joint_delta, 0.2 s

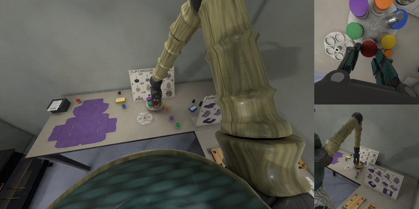R joints 128 3 14 108 -32 -25 37, 696 -119 118, 0 0 -100, -1 -100 0, 41. Torso joints 716. Base. Camera 127 -15 781, 64 -13 -76, -19 -98 0

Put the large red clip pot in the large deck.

R490496496497499511501496 B500500500
